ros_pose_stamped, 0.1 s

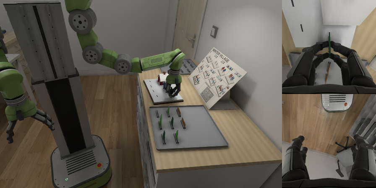R 367 -125 1006, 0 0 -100, 0 100 0, 126, tips 18 -74 147, 18 74 147, -18 74 147, -18 -74 147. L 304 642 923, 2 2 -100, 27 96 2, 0, tips 19 7 146, 18 -6 146, -18 -6 145, -18 4 146. Base. Camera 982 42 1524, -72 40 -57, 46 89 3
right_pose: {position: {x: 0.3669, y: -0.1249, z: 1.0063}, orientation: {x: 0.000, y: -1.000, z: 0.000, w: 0.001}}
right_gripper: {position: 0.1261}
right_thumb: {thumb_x: 0.0184, thumb_y: -0.0738, thumb_z: 0.1467}
right_index: {index_x: 0.0184, index_y: 0.0736, index_z: 0.1467}
right_middle: {middle_x: -0.0184, middle_y: 0.0736, middle_z: 0.1467}
right_ring: {ring_x: -0.0184, ring_y: -0.0736, ring_z: 0.1467}
left_pose: {position: {x: 0.3040, y: 0.6423, z: 0.9228}, orientation: {x: 0.138, y: 0.990, z: 0.009, w: 0.007}}
left_gripper: {position: 0.0000}
left_thumb: {thumb_x: 0.0186, thumb_y: 0.0066, thumb_z: 0.1459}
left_index: {index_x: 0.0184, index_y: -0.0058, index_z: 0.1460}
left_middle: {middle_x: -0.0184, middle_y: -0.0056, middle_z: 0.1451}
left_ring: {ring_x: -0.0184, ring_y: 0.0038, ring_z: 0.1456}
base: {forward: 0.0000, left: 0.0000, turn_left: 0.000}

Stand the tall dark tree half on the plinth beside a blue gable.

right_pose: {position: {x: 0.3671, y: -0.1245, z: 1.0062}, orientation: {x: 0.000, y: -1.000, z: 0.000, w: 0.001}}
left_pose: {position: {x: 0.3036, y: 0.6438, z: 0.9186}, orientation: {x: 0.139, y: 0.990, z: 0.006, w: 0.008}}
left_thumb: {thumb_x: 0.0186, thumb_y: -0.0176, thumb_z: 0.1313}
left_index: {index_x: 0.0184, index_y: 0.0290, index_z: 0.1227}
left_middle: {middle_x: -0.0184, middle_y: 0.0258, middle_z: 0.1233}
left_ring: {ring_x: -0.0184, ring_y: -0.0296, ring_z: 0.1219}
base: {forward: -0.0001, left: 0.0001, turn_left: 0.000}
